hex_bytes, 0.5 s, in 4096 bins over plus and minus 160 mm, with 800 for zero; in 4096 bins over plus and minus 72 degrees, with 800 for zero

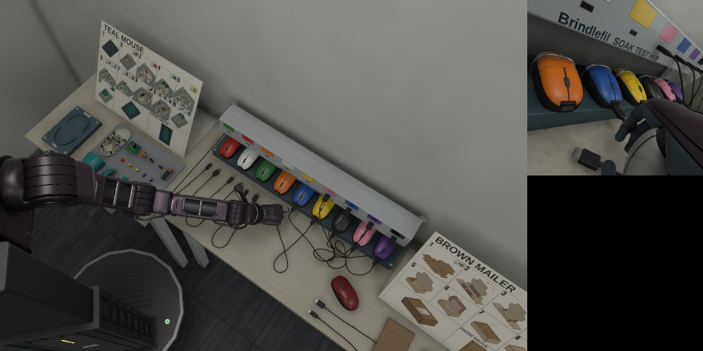R 59 1260 474, 12 97 22, 99 -14 6, 14, tips 14 21 91, 14 58 92, 6 37 62, -8 34 55, -18 33 50. Base. Camera 1293, 2 90 43, 100 -2 0

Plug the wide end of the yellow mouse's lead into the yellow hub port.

8117F4870800800800D31800800800800800800800800800800800800800800800800800800
